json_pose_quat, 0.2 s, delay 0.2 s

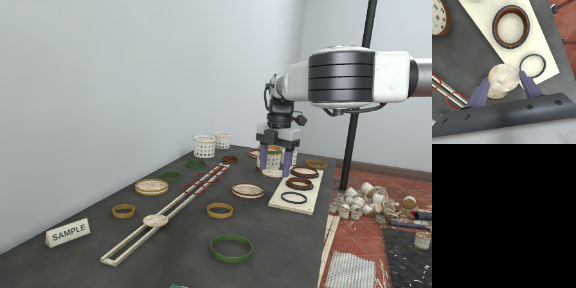R 718 -103 69, 1 1 -100, -97 26 0, 64. Base. Camera 459 748 357, 45 -86 -25, -88 -47 5
{"arm": {"position": [0.718, -0.103, 0.069], "rotation": [0.004, -0.608, 0.794, 0.001], "gripper": 0.064}, "base": [0.000, 0.000, 0.000]}

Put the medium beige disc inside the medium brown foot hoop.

{"arm": {"position": [0.670, -0.171, 0.059], "rotation": [0.002, -0.607, 0.794, 0.001], "gripper": 0.061}}
